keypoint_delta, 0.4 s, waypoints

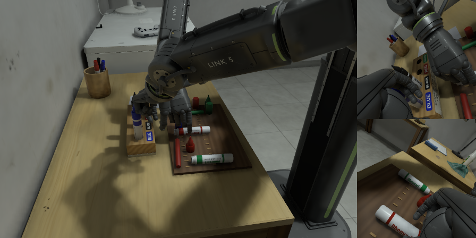R 21 407 604, 18 98 2, 12 0 -99, 18, tips 13 18 104, 13 60 105, 5 36 62, -8 34 55, -18 33 50. L -55 338 520, -1 100 2, 55 2 -84, 31, tips 13 -17 104, 20 -61 105, 5 -61 106, -8 -34 55, -18 -33 50. Base. Camera 1195, -1 54 84, 100 1 0

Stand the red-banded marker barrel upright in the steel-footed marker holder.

R500513500500501496499501505t500500500i500500500m500500500r500500500l501500499 L500500500503500497498500504t500500500i500499500m500500500r500500500l501500499 B500500500
